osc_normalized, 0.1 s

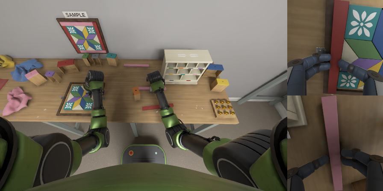R 590 -66 10, 0 -1 -100, -100 1 0, 28, tips 0 -23 129, 12 22 131, -12 22 131. L 516 353 21, -1 0 -100, 1 100 0, 15, tips 0 15 129, 12 -17 131, -12 -17 131. Base. Head 0 60. Camera 101 1 747, 50 0 -87, 0 -100 0

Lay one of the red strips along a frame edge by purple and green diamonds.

[0.000, 0.000, 0.000, 0.000, 0.000, 0.000, 0.71, 0.000, 0.000, 0.000, 0.000, 0.000, 0.000, 0.000, 0.000, 0.000, 0.000, 0.000, 0.000, 0.000, 0.000, 0.000, 0.76, 0.000, 0.013, 0.000, 0.000, -0.013, 0.000, 0.000, -0.013, 0.000, 0.000, 0.000, 0.000, 0.000, 0.000]
